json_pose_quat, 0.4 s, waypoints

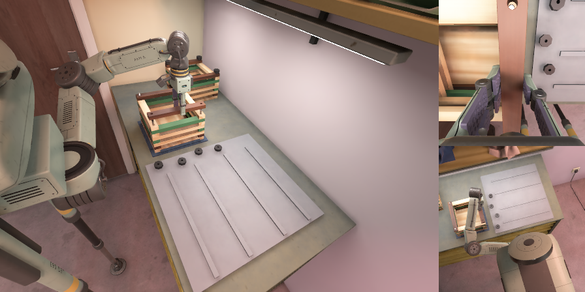R 607 216 200, 0 0 -100, -1 -100 0, 29. Base. Camera 357 -448 674, 41 59 -69, 87 -49 10
{"arm": {"position": [0.607, 0.216, 0.200], "rotation": [0.002, -1.000, 0.005, 0.002], "gripper": 0.029}, "base": [0.000, 0.000, 0.000]}

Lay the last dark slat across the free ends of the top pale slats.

{"arm": {"position": [0.606, 0.216, 0.173], "rotation": [0.001, -1.000, 0.004, 0.002], "gripper": 0.020}}
